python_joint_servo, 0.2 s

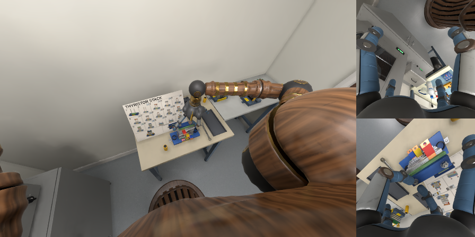R joints 70 78 -104 133 71 -88 56, 483 -281 183, 0 0 -100, 99 15 0, 16, tips 0 -18 163, 133 0 167, 1 18 163, -134 0 167. L joints 7 110 60 143 -126 -90 -66, 128 526 515, 0 0 -100, 0 -100 0, 195, tips 0 110 179, 110 0 179, 0 -110 179, -110 0 179. Torso joints 480. Base. Head -22 55. Camera 103 -28 854, 53 -22 -82, -38 -93 0
right.servo_j([1.222, 1.366, -1.823, 2.320, 1.244, -1.529, 0.985])
right.gripper.move(0.016)
right.move_thumb(0.000, -0.018, 0.163)
right.move_index(0.133, 0.000, 0.167)
right.move_middle(0.001, 0.018, 0.163)
right.move_ring(-0.134, 0.000, 0.167)
left.servo_j([0.121, 1.922, 1.047, 2.501, -2.192, -1.577, -1.148])
left.gripper.move(0.195)
left.move_thumb(0.000, 0.110, 0.179)
left.move_index(0.110, 0.000, 0.179)
left.move_middle(0.000, -0.110, 0.179)
left.move_ring(-0.110, 0.000, 0.179)
torso.move(0.480)
base.move(0.000, 0.000, 0.000)
head.move(-0.385, 0.958)

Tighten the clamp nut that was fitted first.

right.servo_j([1.188, 1.389, -1.815, 2.328, 1.267, -1.521, 0.861])
right.move_index(0.145, 0.000, 0.159)
right.move_middle(0.001, 0.017, 0.163)
right.move_ring(-0.144, 0.000, 0.159)
left.servo_j([0.121, 1.921, 1.050, 2.502, -2.189, -1.576, -1.148])
torso.move(0.481)
head.move(-0.383, 0.959)
